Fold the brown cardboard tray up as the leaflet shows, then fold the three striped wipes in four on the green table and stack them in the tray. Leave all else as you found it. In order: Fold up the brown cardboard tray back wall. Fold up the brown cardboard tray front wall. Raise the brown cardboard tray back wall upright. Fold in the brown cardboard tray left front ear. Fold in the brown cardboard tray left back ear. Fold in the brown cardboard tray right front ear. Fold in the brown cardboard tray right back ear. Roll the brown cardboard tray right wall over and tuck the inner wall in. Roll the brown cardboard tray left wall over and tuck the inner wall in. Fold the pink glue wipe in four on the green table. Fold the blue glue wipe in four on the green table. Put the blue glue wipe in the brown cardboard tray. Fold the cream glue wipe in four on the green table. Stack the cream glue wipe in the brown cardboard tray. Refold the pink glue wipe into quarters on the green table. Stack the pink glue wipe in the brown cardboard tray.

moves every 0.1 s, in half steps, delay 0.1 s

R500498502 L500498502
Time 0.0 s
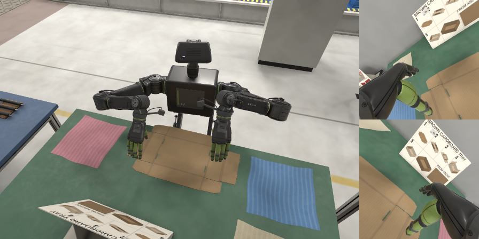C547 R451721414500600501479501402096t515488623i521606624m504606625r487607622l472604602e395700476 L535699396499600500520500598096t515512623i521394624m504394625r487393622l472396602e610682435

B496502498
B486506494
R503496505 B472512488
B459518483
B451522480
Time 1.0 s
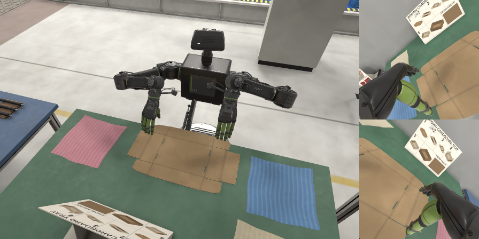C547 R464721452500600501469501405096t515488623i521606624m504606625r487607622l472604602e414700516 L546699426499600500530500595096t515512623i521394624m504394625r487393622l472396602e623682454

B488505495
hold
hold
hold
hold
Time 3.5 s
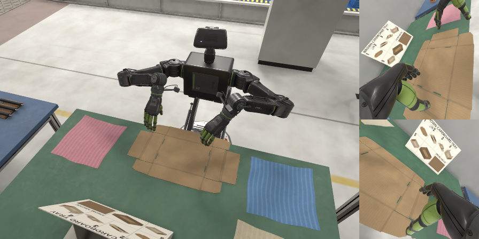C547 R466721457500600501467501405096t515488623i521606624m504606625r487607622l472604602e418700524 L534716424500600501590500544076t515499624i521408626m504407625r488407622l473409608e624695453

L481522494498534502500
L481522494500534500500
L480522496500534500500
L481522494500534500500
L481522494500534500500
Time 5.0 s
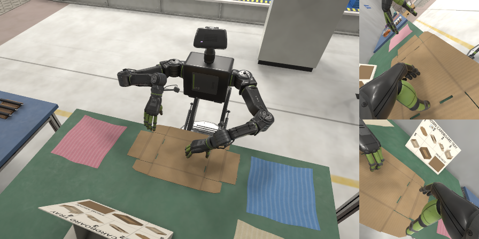C547 R466721457500600501467501405096t515488623i521606624m504606625r487607622l472604602e418700525 L520744418500600500595500468076t515499624i521408626m504407625r488407622l473409608e602712447

hold
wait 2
L502498500
L504496501
hold
hold
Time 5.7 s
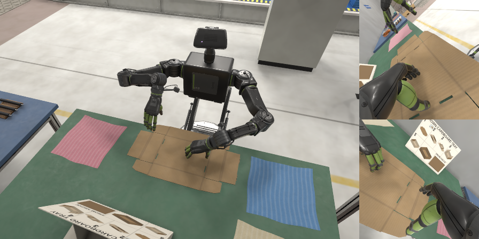C547 R466721457500600501467501405096t515488623i521606624m504606625r487607622l472604602e418700525 L520744418500600500595500469076t515499624i521408626m504407625r488407622l473409608e602713447

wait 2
L502502502
L502506502
L502508500
L502508500
L502508502
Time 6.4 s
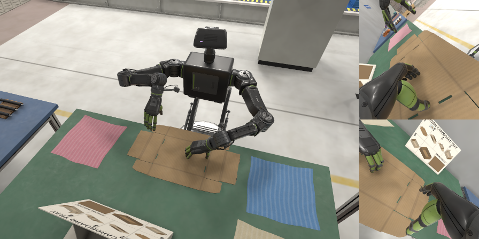C547 R466721457500600501467501405096t515488623i521606624m504606625r487607622l472604602e418700525 L520746418500600500595500469076t515499624i521408626m504407625r488407622l473409608e603713447

L502508502
L502508500
L502498502
hold
hold
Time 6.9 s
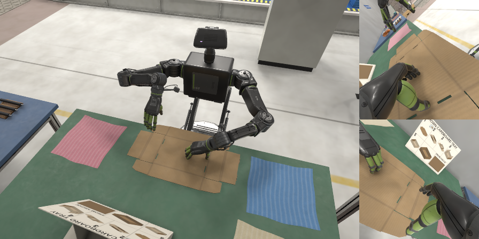C547 R466721457500600501467501405096t515488623i521606624m504606625r487607622l472604602e418700525 L520747418500600500595500469076t515499624i521408626m504407625r488407622l473409608e603714447

Lm500501500
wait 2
L502498500
L502500500
L500504500
L500508500
L502510500500500500500
Lm500500501
hold
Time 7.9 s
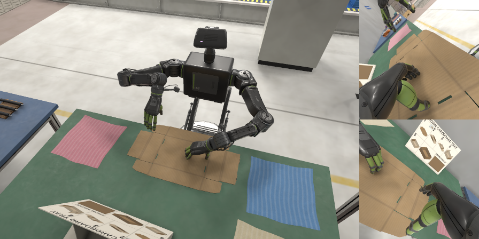C547 R466721457500600501467501405096t515488623i521606624m504606625r487607622l472604602e418700525 L520747418499600500595501468076t515499624i521408626m504408625r488407622l473409608e603715447

L502510500
Lt500500501
Lm499499502
hold
L504510501t499499500m499498501
Lt499501500
Lt500497500i500502500m499500500
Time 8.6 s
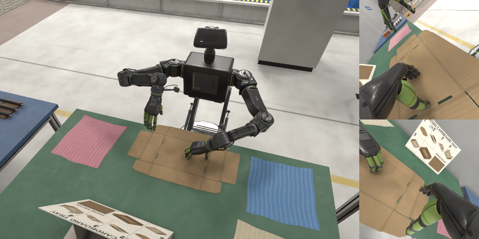C547 R466721457500600501467501405096t515488623i521606624m504606625r487607622l472604602e418700524 L520747418499600500595501468076t515499625i521408626m504409625r488407622l473409608e603715447

Lt500491501i500505501m500502500
Lt500489501i500506501m500503500
R502498500 Lt500490500i500504500m500502500
R506500499500498498500 Lt500490500i500504500m500503500
R514504501501496494500 Lt500490500i500504500
R522508501500496490500e497502503 Lt500493500i500502500m500501500
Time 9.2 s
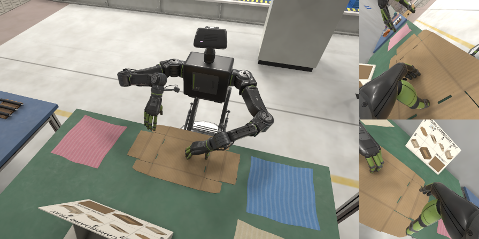C547 R466721457500600501468501405096t515488623i521606624m504606625r487607622l472604602e418700524 L520747418500600500595500468070t515495625i521411626m504409625r488407622l473408608e603714447

R531512500501494488500e500500500 Lt500496500i500501500
R537514500501492484500e500502500 L502508500t500498500i500499500m500499500
R545516501503492478500e500504500 Lt501500500
R552516505504490474500e497504503 L502510502t500501500i500499500
R560516507504490470500e500504500 Lt500502500i500499500
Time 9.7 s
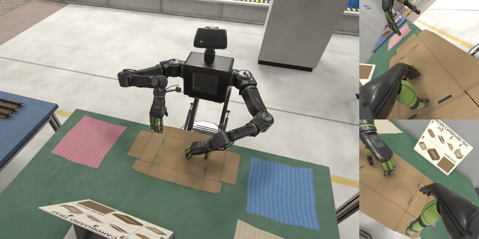C547 R475725457514599503474506404096t515488623i521606624m504606625r487607622l472604602e418700524 L520747418500600500595500468069t515494625i521411626m504409625r488407622l473408608e603714447

R565516510505490466500e500506500 Lt500502500i500498500
R571514513508490461500e500506500 Lt500502500
R574510516509492457500e500510500
R580506519512494453500e500512498 Lt500503500l500498499
R581500522515496450500e500510498
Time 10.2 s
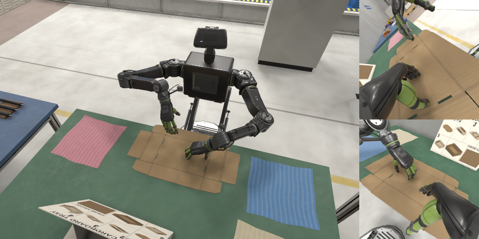C547 R495729460545589511487519403096t515488623i521606624m504606625r487607622l472604602e418702524 L520747418500600500595500468069t515495625i521411626m504409625r488407622l473408608e603714447

R581492524516498444500e500508502 L502508500
R577484523519502441500e497508505
R571474521523506440500e497510503 L504510501
R566466516528510436500e500512500
R556462508531512433500e500512502 Lm500499500e500506500
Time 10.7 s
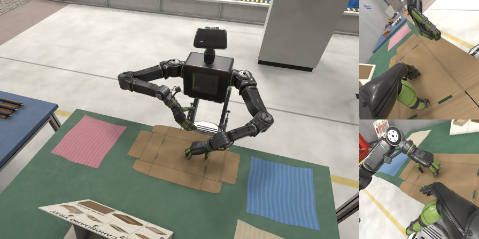C547 R517725466582552523502538407096t515488623i521606624m504606625r487607622l472604602e418704524 L520747418500600500595500468070t515495625i521411626m504409625r488407622l474410609e603715447

R545456499533516431500e500512502
R531452488537522432500e498514502
R517456479539528431500e498512502 Li500498500
R501462467543532432500e497512503
R492468461554534430500e500510498
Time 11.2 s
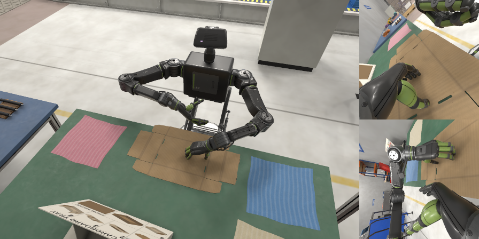C547 R529711464598485512518559421096t515488623i521606624m504606625r487607622l472604602e418707524 L520747418500600500595500468070t515495625i521411626m504408625r488407622l474410609e603714447

R495476464569530425500e507508487 L502508502
R502490474582524422500e510506480
R502506480589520421500e516504475 L502510502
R498522481592520424500e516502475
R489530477590522425500e513496476
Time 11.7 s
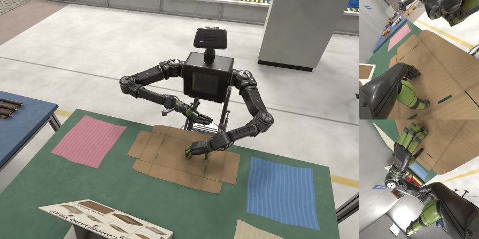C547 R527705453563436457552577462096t515488623i521606624m504606625r487607622l472604602e420710520 L520747418499600500595501468072t515497625i521410626m504408625r488407622l474410609e603715447

R470530467587528427500e510488482
R450520455583534428500e506480489
R439514452577538427500e503472497 Le502498500
R436514457574542424500e500466498
R437518468570544423500e500470500
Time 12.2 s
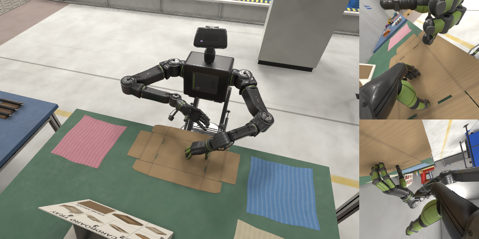C547 R514713441504470405591540491096t515488623i521606624m504606625r487607622l472604602e422706516 L520747418499600500595501468073t515497625i521410626m504408625r488407622l474410609e603714447

R441518481564546424500e500470502
R448524493556546428500e500474502
R454520502552548429500e504470501
R459522512549550433500e504472501
R465518519544550438500e502474502
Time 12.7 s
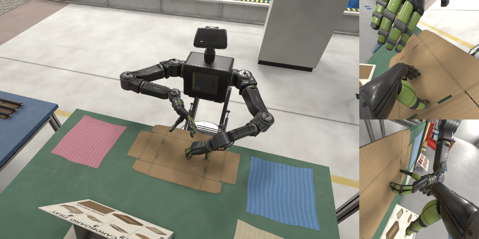C547 R497722436466539415589485457096t515488623i521606624m504606625r487607622l472604602e423698517 L520747418499600500595501468073t515497625i521410626m504408625r488407622l474410609e603714447

R470516524541550441500e503472503
R476514527538550445500e503474503
R479510530533550450500e503476503
R483508533530548455500e505476503
R486506536527546461500e505478503
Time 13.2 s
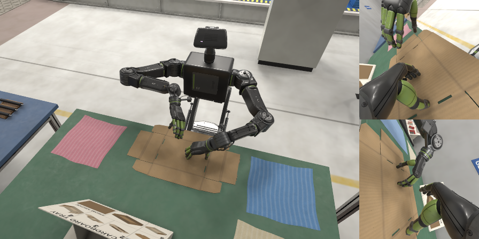C547 R489728444469584455545471415096t515488623i521606624m504606625r487607622l472604602e423691518 L520747418499600500595501468073t515497625i521410626m504408625r488407622l474410609e603714447

R489504534524544466500e503480503
R491502533521542470500e503482503
R491500531520540474500e503484503
R493498531517536479500e503484503
R496496528514532483500e504486501
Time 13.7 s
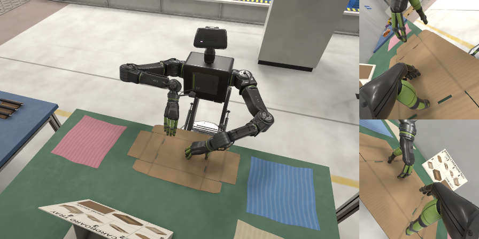C547 R487731454486598485499484401096t515488623i521606624m504606625r487607622l472604602e424686519 L520747418499600500595501468073t515497625i521410626m504408625r488407622l474410609e603714447

R497496524514526485500e502490502
R495498522511522488500e502492502
R496498518508518491500e502492502
R499496514508514493500
R500496510505510495500
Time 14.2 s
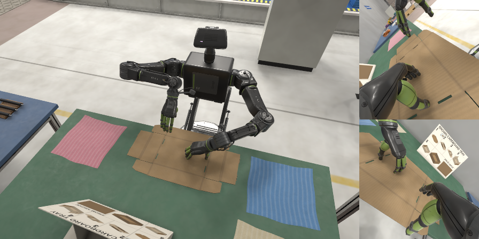C547 R486730461498600497473497404096t515488623i521606624m504606625r487607622l472604602e424683520 L520747418499600500595501468073t515497625i521410626m504408625r488407622l474410609e603714447

R499498506502506498500
hold
R502498502500500500500
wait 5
R502496502
hold
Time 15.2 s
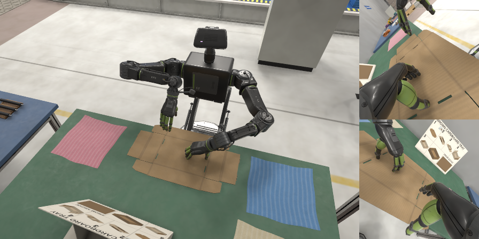C547 R486730463500600500468500405096t515488623i521606624m504606625r487607622l472604602e425683520 L520747418499600500595501468073t515497625i521410626m504408625r488407622l474410609e603714447

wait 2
Rm500499500
Ri498500500m500485500r500492501l500498501
Ri496500500m500453485r500462496l502480507
Ri495500500m501445465r502437471l505448498
Rm502457453r502446450l507438471
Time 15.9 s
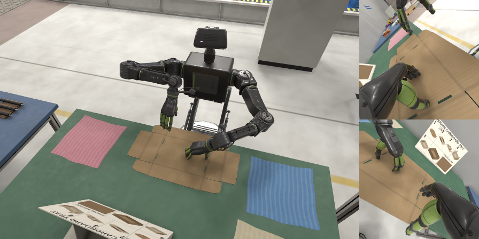C547 R486730463500600500468500405093t515488623i519606624m504587624r487594623l472599605e425683520 L520747418499600500595501468073t515497625i521410626m504408625r488407622l474410609e603714447

Ri498500500m502481464r502472451l505458452
R500498500r501495472
Rm501499494l501499484
Rm500500498r500501497l501500498
R502500502t500511501i500489501r500500498l500500497
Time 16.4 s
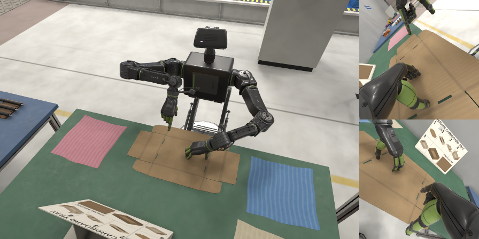C547 R486730463500600500468500405072t515488623i516605624m506543575r490540568l478539562e425683520 L520747418499600500595501468073t515497625i521410626m504408625r488407622l474410609e603714447

R503502503l500501497
R505506503t500513501i500487500
R505508505t500510496i499487489
R507508506t500512490i500486484
R507508506t501513483i501489484
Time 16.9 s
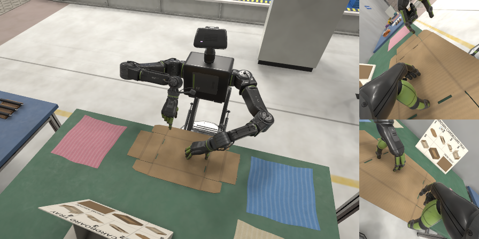C547 R487731463500600500468500405049t515502624i515588623m506544575r490540566l479539560e425683519 L520747418499600500595501468073t515497625i521410626m504408625r488407622l474410609e603714447

R507510506t501509486i501496492
R507510506t500505492i501496498
R507510506t500504497i500497500
R507510504t499501500i500498499
R507510504t500509498i501491497m500500498r500500498l500500498
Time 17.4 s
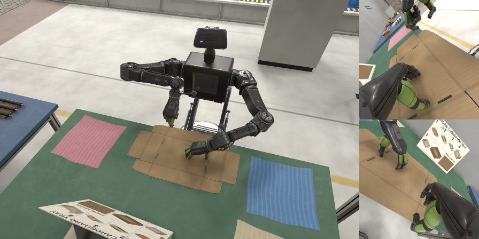C547 R489734464500600500469500405028t516517607i516576608m506544575r490540566l479539560e426684518 L520747418499600500595501468073t515497625i521410626m504408625r488407622l474410609e603714447

R507510506t500503499i500498499m500500499r500500501l501500500
R507508506t501501499i500501500m500500501r500500501l501500500
R507508506i499504501m500500501l500500501
R507510506t500498500
R507510506i500501501
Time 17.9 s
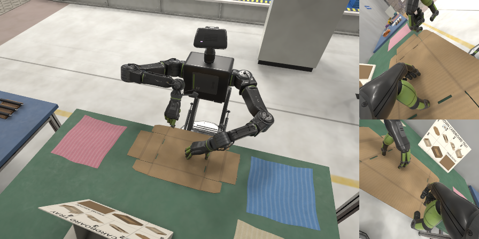C547 R490737465500600500468500405024t517520606i517574607m506544574r490540566l479539560e426685516 L520747418499600500595501468073t515497625i521410626m504408625r488407622l474410609e603714447

R507510506
R507510506
R507508504
R505504503
R503502503
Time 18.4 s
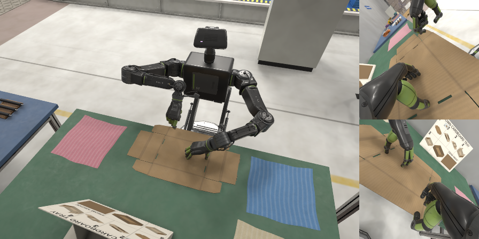C547 R492740466500600500469500405025t516519606i516575608m506544574r490540566l478539560e427686514 L520747418499600500595501468073t515497625i521410626m504408625r488407622l474410609e603714447

hold
hold
hold
R500502502498494500500
R499506504494488501500
